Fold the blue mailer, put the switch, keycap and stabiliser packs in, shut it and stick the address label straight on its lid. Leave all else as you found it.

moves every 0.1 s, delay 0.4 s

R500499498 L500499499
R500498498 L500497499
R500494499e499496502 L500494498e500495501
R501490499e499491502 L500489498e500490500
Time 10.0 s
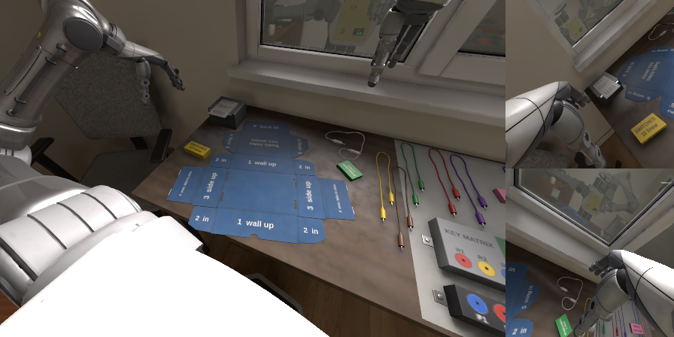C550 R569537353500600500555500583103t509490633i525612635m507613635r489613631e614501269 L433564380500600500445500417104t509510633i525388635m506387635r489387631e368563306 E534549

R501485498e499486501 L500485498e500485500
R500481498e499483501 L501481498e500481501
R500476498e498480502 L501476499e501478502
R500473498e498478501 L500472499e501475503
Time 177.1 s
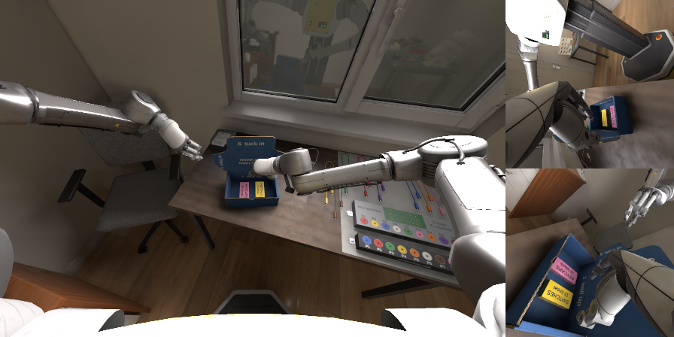C549 R514646365504592538403495523046t512508634i516594636m507547580r489543571e615571315 L447616370546583533442500581020t514475634i517424635m507453580r489457572e380530309 E500549

R556497504493517504500
R552500509492517504500
R547503517492517504500
R539507527492517503500
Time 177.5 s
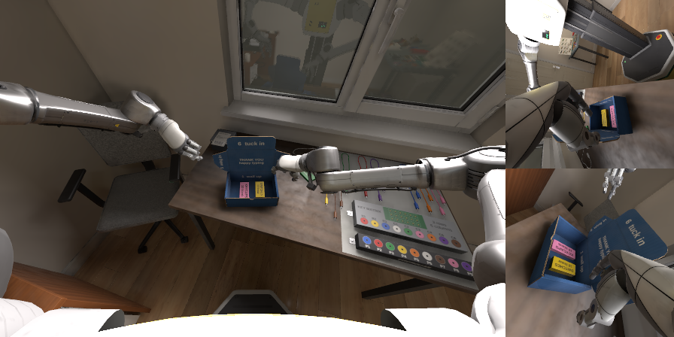C549 R535646366506596527410493544046t512508634i516594636m507547580r489543571e630567303 L447616370546583533442500581020t514475634i517424635m507453580r489457572e380530309 E500549

R531511536492517503500
R525514544493517504500
R521515545494516503500
R512509529496511502500
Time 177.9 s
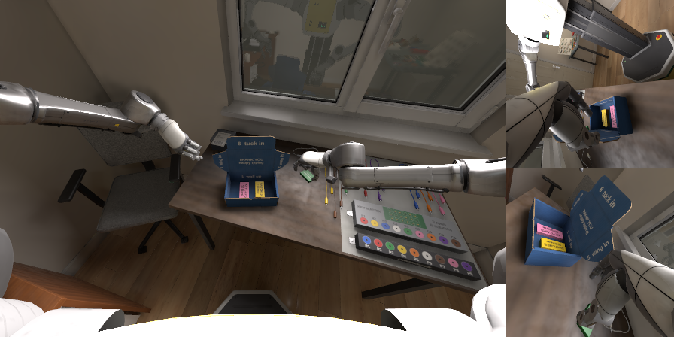C549 R560646371504599513426494568046t512508634i516594636m507547580r489543571e637561295 L447616370546583533442500581020t514475634i517424635m507453580r489457572e380530309 E500549

R503502510
hold
hold
hold
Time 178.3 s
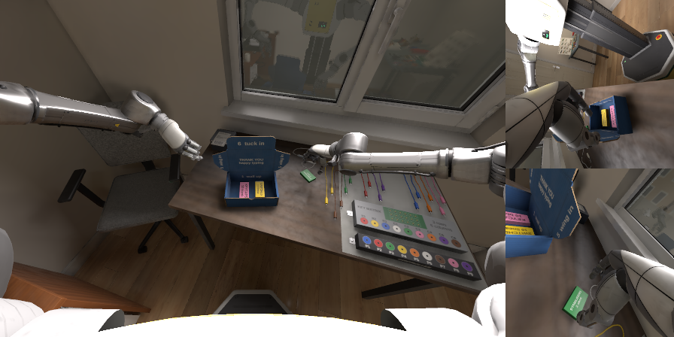C549 R571652387500600501445499584046t512508634i516594636m507547580r489543571e632561302 L447616370546583533442500581020t514475634i517424635m507453580r489457572e380530309 E500549

hold
R499500500
R498501499
hold
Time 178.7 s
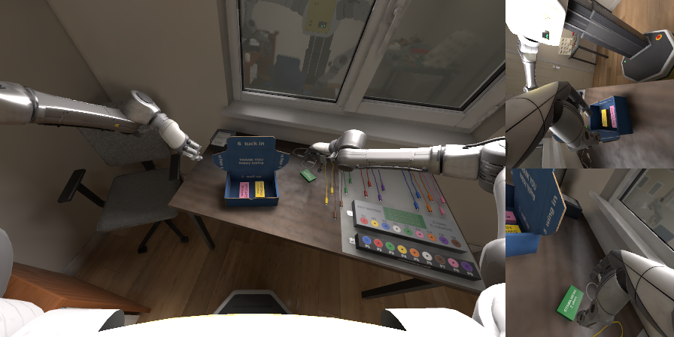C549 R572652390499600500449500586046t512508634i516594636m507547580r489543571e630561303 L447616370546583533442500581020t514475634i517424635m507453580r489457572e380530309 E500549

hold
hold
R500499499t500498500i500502500
Rt499495500i500506500
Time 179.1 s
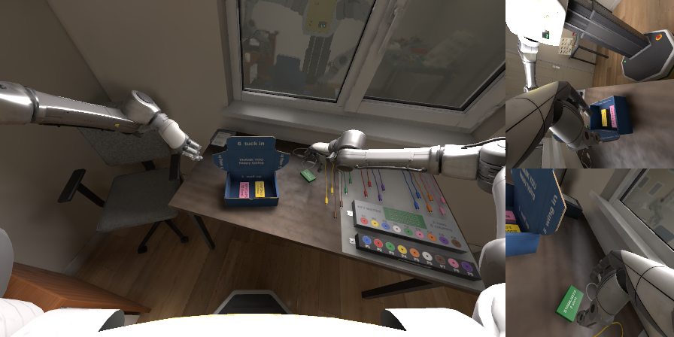C549 R572653390500600500448500586046t512508634i516594636m507547580r489543571e630561303 L447616370546583533442500581020t514475634i517424635m507453580r489457572e380530309 E500549

Rt499492500i500509500
Rt499491500i500509500
hold
hold
Rt500499500
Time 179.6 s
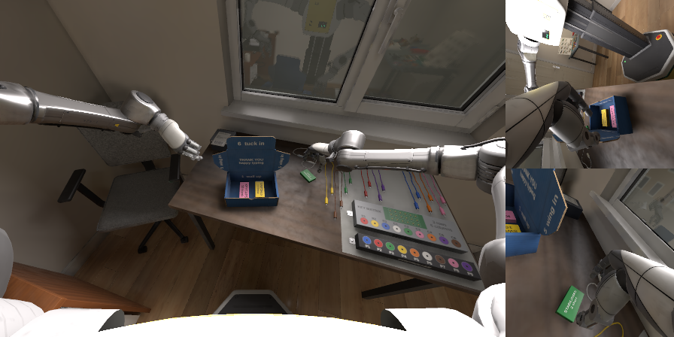C549 R572653390500600500448500586051t511505634i516598636m507547580r489543571e630562303 L447616370546583533442500581020t514475634i517424635m507453580r489457572e380530309 E500549

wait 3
R500500499
R500513498e495508503
R500529497500501500500e492521503
R500534498e490527503
R500530498e490526503
